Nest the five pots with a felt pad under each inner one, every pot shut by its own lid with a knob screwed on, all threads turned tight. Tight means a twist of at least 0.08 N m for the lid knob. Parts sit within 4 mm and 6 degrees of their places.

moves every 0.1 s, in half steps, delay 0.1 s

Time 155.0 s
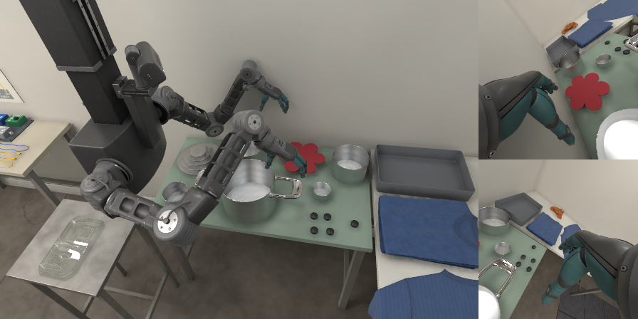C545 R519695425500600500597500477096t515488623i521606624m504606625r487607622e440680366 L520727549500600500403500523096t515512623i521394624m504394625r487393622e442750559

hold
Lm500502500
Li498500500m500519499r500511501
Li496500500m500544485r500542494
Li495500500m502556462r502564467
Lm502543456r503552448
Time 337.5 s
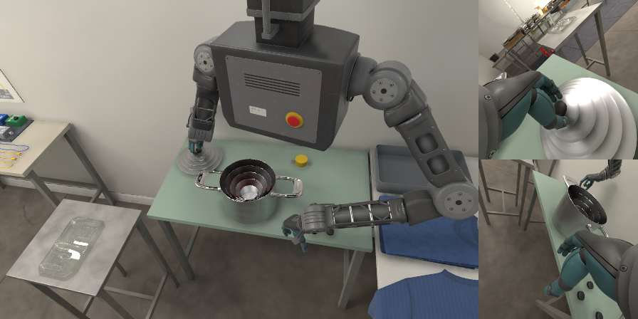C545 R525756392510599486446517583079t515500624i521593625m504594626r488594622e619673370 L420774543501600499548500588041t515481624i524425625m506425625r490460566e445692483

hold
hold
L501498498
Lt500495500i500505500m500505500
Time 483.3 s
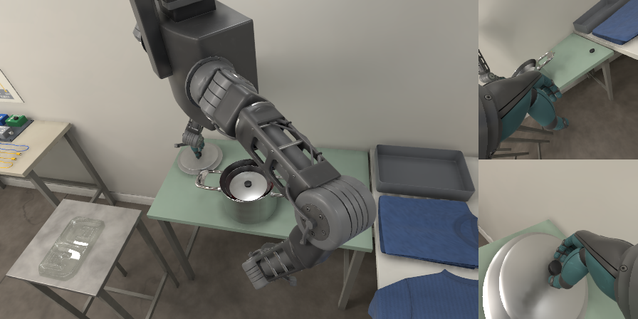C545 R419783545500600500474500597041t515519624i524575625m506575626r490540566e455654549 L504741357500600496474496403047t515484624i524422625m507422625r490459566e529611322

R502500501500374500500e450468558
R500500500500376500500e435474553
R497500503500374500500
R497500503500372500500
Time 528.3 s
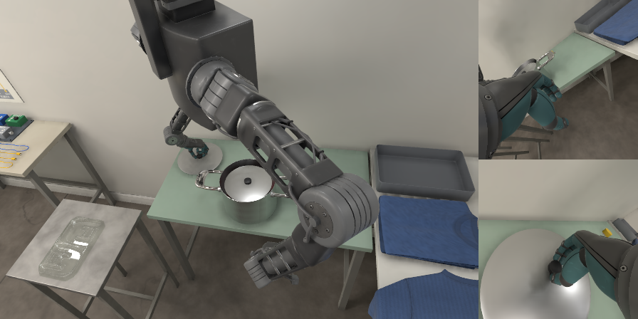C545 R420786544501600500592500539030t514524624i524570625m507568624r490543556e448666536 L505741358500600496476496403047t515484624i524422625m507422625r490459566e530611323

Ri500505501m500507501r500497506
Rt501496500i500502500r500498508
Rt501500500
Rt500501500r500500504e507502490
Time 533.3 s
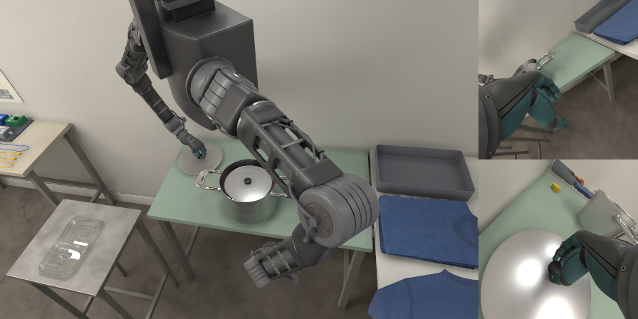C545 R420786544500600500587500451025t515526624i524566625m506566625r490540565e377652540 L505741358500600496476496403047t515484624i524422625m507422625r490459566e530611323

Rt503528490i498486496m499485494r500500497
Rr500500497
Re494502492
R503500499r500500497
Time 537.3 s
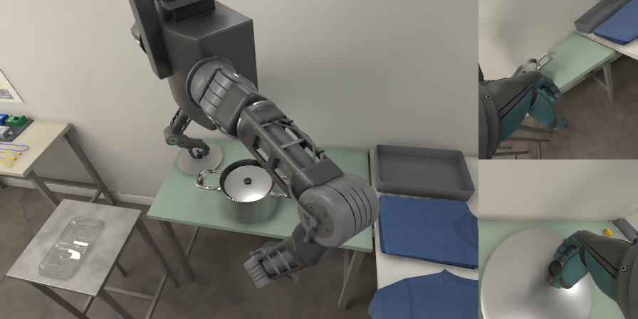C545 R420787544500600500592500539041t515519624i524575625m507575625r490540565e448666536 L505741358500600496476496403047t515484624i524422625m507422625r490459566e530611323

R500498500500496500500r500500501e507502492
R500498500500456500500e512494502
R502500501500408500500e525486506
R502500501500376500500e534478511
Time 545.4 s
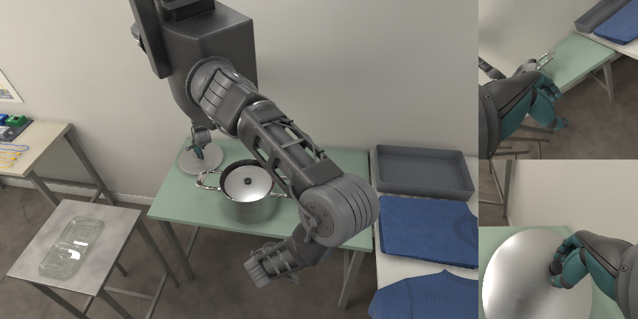C545 R420787544500600500457500590040t513519624i524574625m506575625r490540561e427656555 L505741358500600496476496403047t515484624i524422625m507422625r490459566e530611323

Rr500500504
hold
R502500501t501500500e513500500
R503500503t501504500i500495500m500495500r500500501e519500500
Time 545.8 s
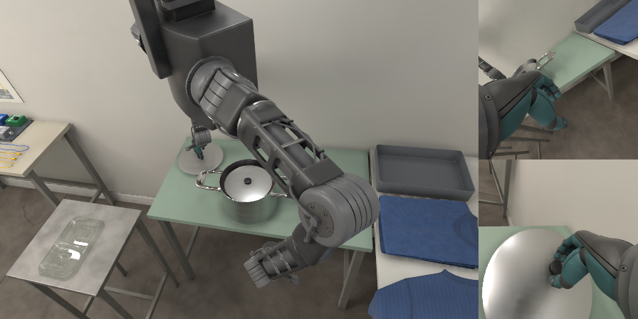C545 R420787544500600500457500590039t514520624i524574625m506574625r490540565e428656555 L505741358500600496476496403047t515484624i524422625m507422625r490459566e530611323

R505500504t501511500i500488500m500488500
R501500503t500511500i500488500m500488500
Rt500510500i500494500m500493500
Rt500503499m500499499
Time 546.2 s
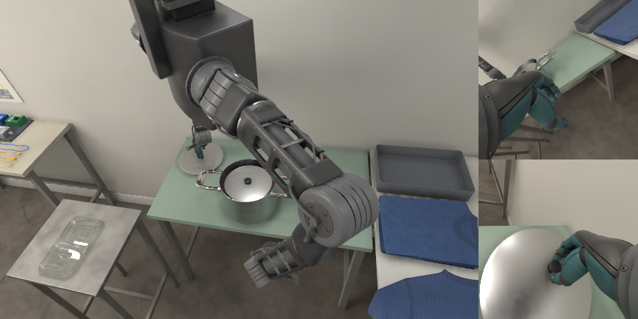C545 R421787545500600500458501591025t515525625i525567626m506565626r490540566e430656555 L505741358500600496476496403047t515484624i524422625m507422625r490459566e530611323

Rt502516495i498491497m500494497r500500498
Rt503526490i497485495m499488494r500500497
Rt503531489i497483494m499486494
Rt503530489i497482494m499485494r500500497
Rr500500497
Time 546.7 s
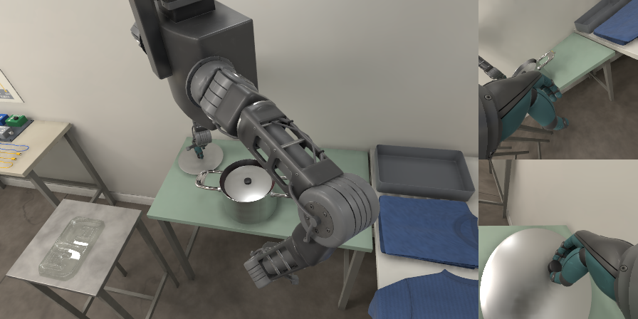C545 R421787545500600500457500590023t515527624i524566626m506564625r490540563e430656555 L505741358500600496476496403047t515484624i524422625m507422625r490459566e530611323

hold
Ri498482494r500500497
hold
hold
R501486496500488500500m500486494r500501498e510490509
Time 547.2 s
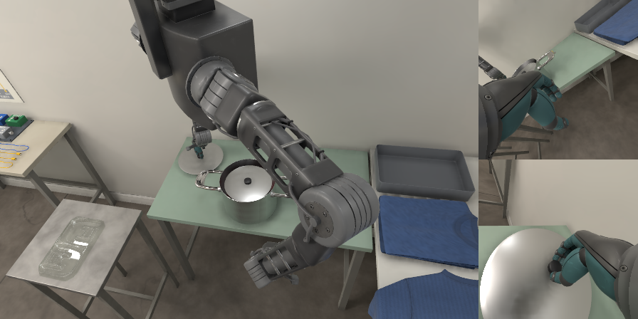C545 R421787545500600500457500590022t515527624i525566626m506564625r490540559e430656555 L505741358500600496476496403047t515484624i524422625m507422625r490459566e530611323

R499474491500472500500e520480517
R497472484500440500500e521474519
R490476478500410500500r500501498
R491482470500390500500
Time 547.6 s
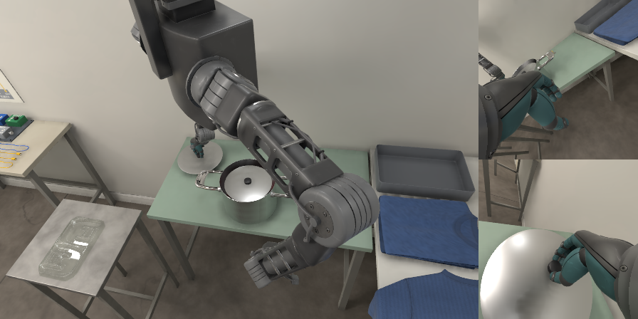C545 R421782542501600500427501569023t515527624i525566626m506564625r490542557e432652559 L505740358500600496476496403047t515484624i524422625m507422625r490459566e530611323

R491482470502388501500
R493474475508410501500
R497464482514438502500
R499470489511468504500
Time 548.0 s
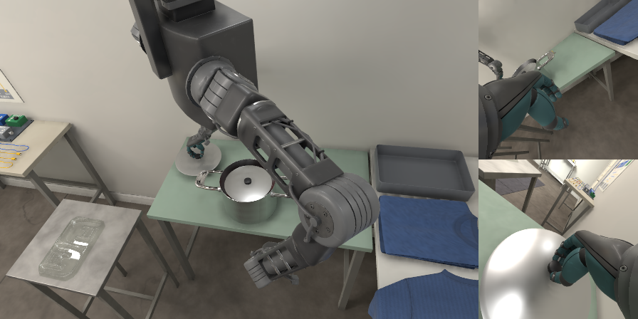C545 R419778537499600505401499513023t515527624i525566626m506564625r490542556e426648563 L505741358500600496476496403047t515484624i524422625m507422625r490459566e530611323

hold
hold
hold
hold
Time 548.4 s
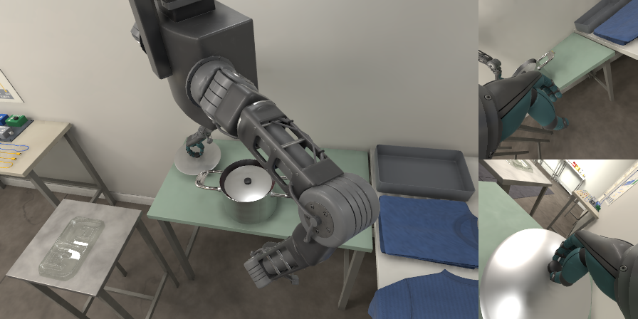C545 R419776536498600508400498508023t515527624i525566626m506564625r490542556e425647563 L505741358500600496476496403047t515484624i524422625m507422625r490459566e530611323

B499501500
Rt504531488r500501500 B495505508
R500498500 B486514524
B476525543
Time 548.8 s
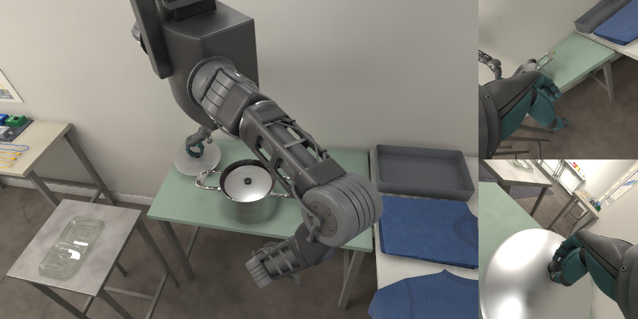C545 R419776535498600508400497506023t515527624i525566626m506564625r490543556e426647561 L509741358500600496478496402047t515484624i524422625m507422625r490459566e536611324

B468534558
B465540564
B467540563
B473535553
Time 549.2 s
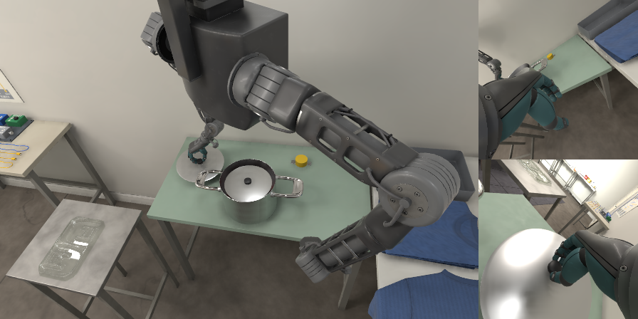C545 R425776521497600507401498489023t515527624i525566626m506564625r490543556e426647548 L544740362501600496495496400047t515484624i524422625m507422625r490459566e575611333

B483525538
B493512518
R494496500500500500500
R494496504
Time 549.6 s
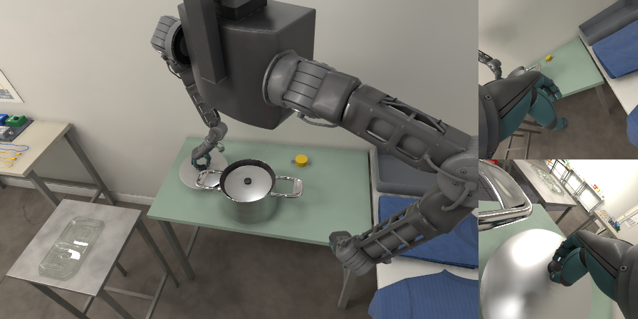C545 R428776514496600507402498482023t515527624i525566626m506564625r490543556e427647542 L557740364501600496502496400047t515484624i524422625m507422625r490459566e591611337

hold
hold
hold
hold
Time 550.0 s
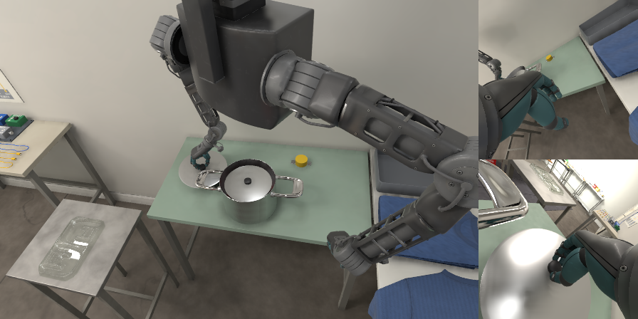C545 R428776515497600507402498482023t515527624i525566626m506564625r490543556e427647542 L557741365501600496501496400047t515484624i524422625m507422625r490459566e590611337

hold
R500470500
R500440500
R499412502
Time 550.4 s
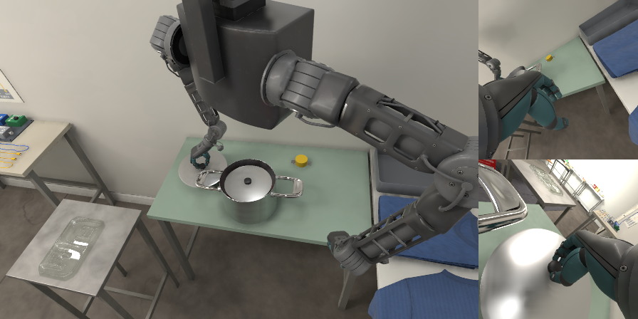C545 R428771515497600507402498482023t515527624i525566626m506564625r490543556e425643544 L557740364501600496502496400047t515484624i524422625m507422625r490459566e590611337

R500398500
R503390497500502500500
R509390490500504500500e439440508
R524400478498512499500e448460498
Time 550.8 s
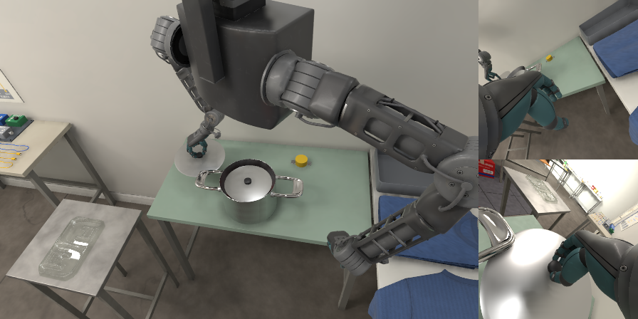C545 R428750514497600507401498484023t515527624i525566626m506564625r490543556e414630549 L557741365501600496502496400047t515484624i524422625m507422625r490459566e590611337

R539414464497520501500e469488492
R566442444496530499500e522524497
R586472427496540499500e573556500
R597492413494546498500t501518493i498489497m500487495e610574497
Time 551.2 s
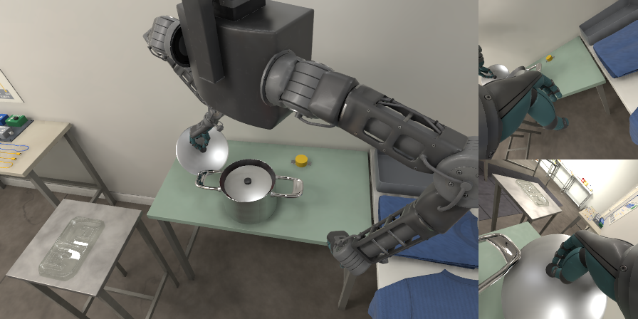C545 R440738504498600506400498503000t517547618i523555623m506553621r490543556e416632548 L557741365501600496502496400047t515484624i524422625m507422625r490459566e590611337

R596504415494546500500t501509497i499491498e624578485
R596506415494546500500t498487507i501504503m500507505r500497510
R596504415496546501500t499495504i500501501m500504503r500497509e642562464
R576500432498536499500t498488504i500505501m500507503r500499505
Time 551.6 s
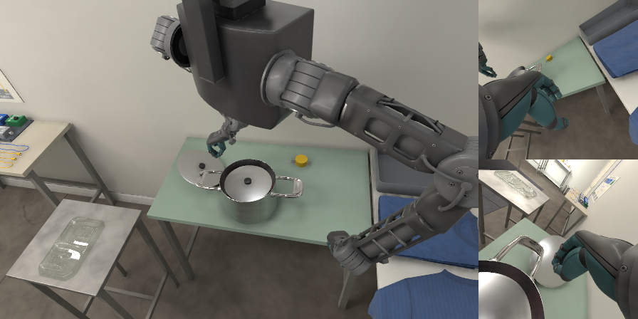C545 R460738487500600503406499535001t516541623i523556625m506556624r490540563e442647544 L557741365501600496502496400047t515484624i524422625m507422625r490459566e590611337

R538500466498518499500r500500503
Rm500503501
Rt500498501
hold
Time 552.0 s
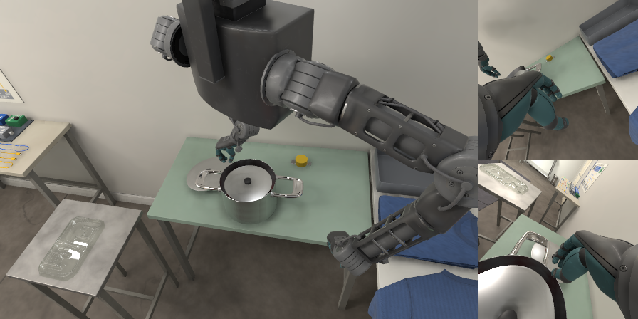C545 R465738483500600503409499542010t515534624i523560625m506559625r490540566e450649542 L557741365501600496502496400047t515484624i524422625m507422625r490459566e590611338

hold
hold
R500500500
hold
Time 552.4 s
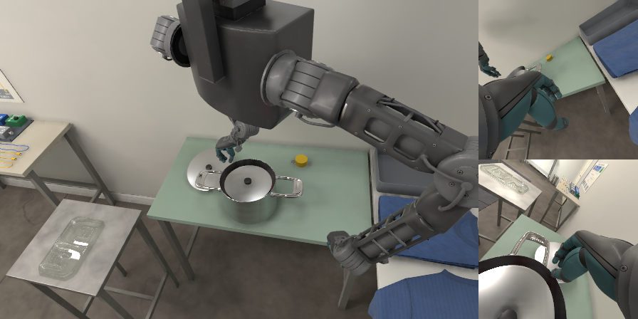C545 R465738483500600502409499542010t515534624i523560625m506559625r490540566e450649542 L557741365501600496502496400047t515484624i524422625m507422625r490459566e590611338

hold
hold
hold
hold
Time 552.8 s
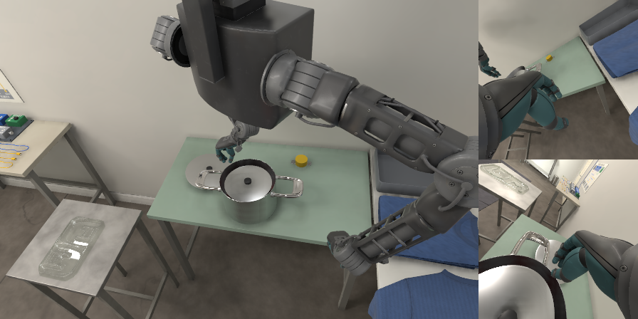C545 R465738483500600502409499542010t515534624i523560625m506559625r490540566e450649542 L557741365501600496502496400047t515484624i524422625m507422625r490459566e590611338

hold
hold
hold
hold
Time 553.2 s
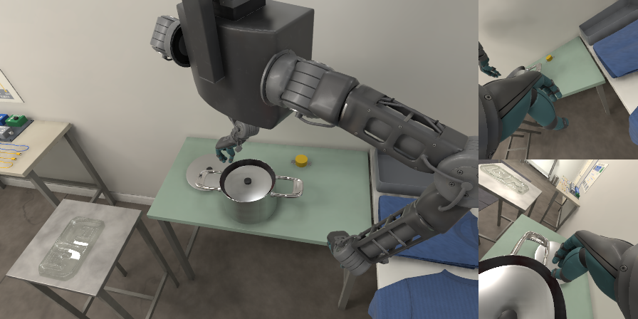C545 R465738483500600502409499542010t515534624i523560625m506559625r490540566e450649542 L557741365501600496502496400047t515484624i524422625m507422625r490459566e590611338

hold
hold
B501499500
B506491500
B513477500
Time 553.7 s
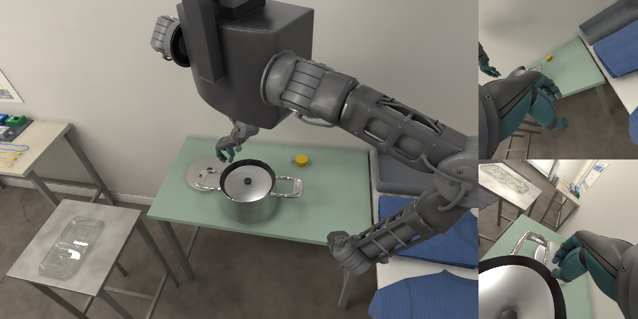C545 R464738483501600502409499542010t515534624i523560625m506559625r490540566e448649542 L556740364501600496502496400047t515484624i524422625m507422625r490459566e589611338

B521463500
B526454500
B528452500
B525456500
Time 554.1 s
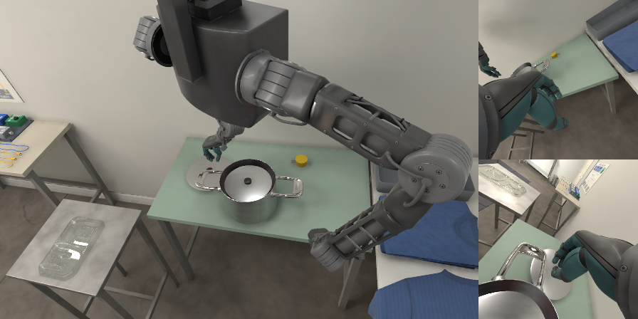C545 R445738488500600502409499542010t515534624i523560625m506559625r490540566e430649546 L537741369501600496502496400047t515484624i524422625m507422625r490459566e570611342

B519467500
B510483500
hold
hold
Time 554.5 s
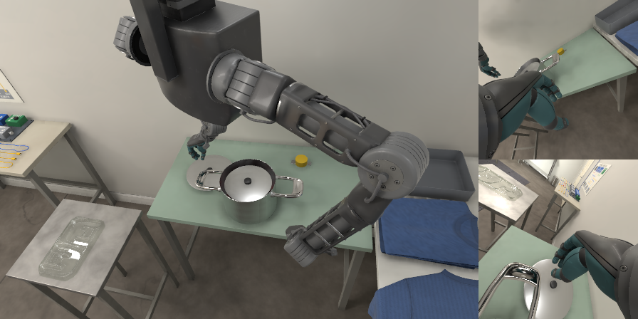C545 R434738490500600502409499542010t515534624i523560625m506559625r490540566e420649549 L527741372501600496501496400047t515484624i524422625m507422625r490459566e560611345

hold
hold
hold
R500508515500472500500t500498500i500502500m500503500
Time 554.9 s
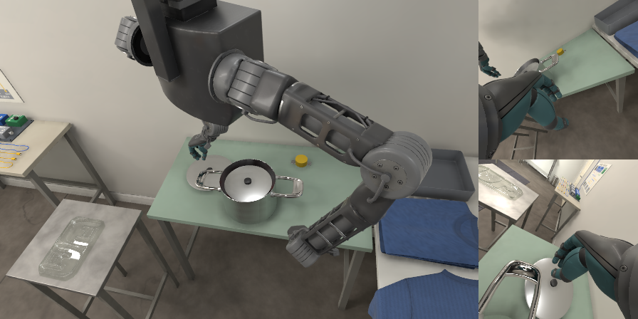C545 R436738490500600502409499542010t515534624i523560625m506559625r490540566e420649549 L528741372501600496502496400047t515484624i524422625m507422625r490459566e561611345

R499516529500442500500t500486500i500514500m500514500
R497524547500414500500t500481500i500519500m500519500
R498530552498402499500
R499544556498396499500
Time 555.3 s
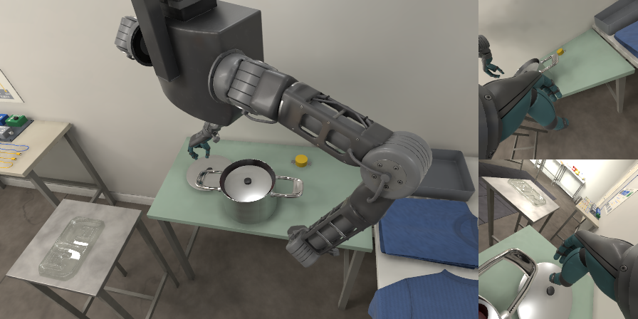C545 R435743498499600502400499492043t515518625i523576625m506576625r490540566e407645552 L528741372501600496502496400047t515484624i524422625m507422625r490459566e561611345

R499560556498396499500e417488497
R500582552499400497500
R499600550499404497500
R497612547501410498500
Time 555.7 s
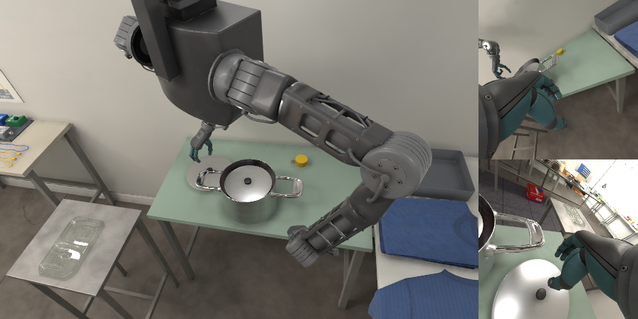C545 R435758508499600500429499429048t515515624i523579625m506579625r490540566e394645550 L527741372501600496502496400047t515484624i524422625m507422625r490459566e561611345

R498612546501416498500
R499592535501430498500
R498568527501448498500
R500536513501472498500
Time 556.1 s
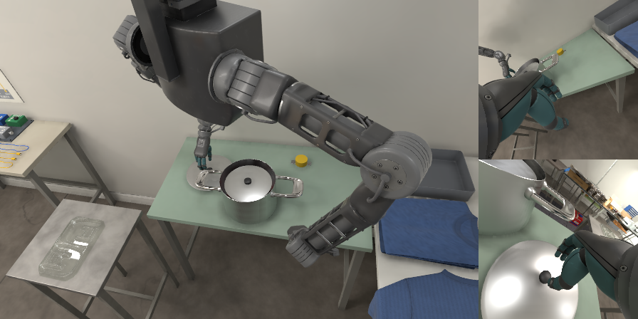C545 R434777516499600500472499404049t515515624i523579625m506579625r490540566e392653543 L527741372501600496502496400047t515484624i524422625m507422625r490459566e561611345

R499514504
hold
hold
hold
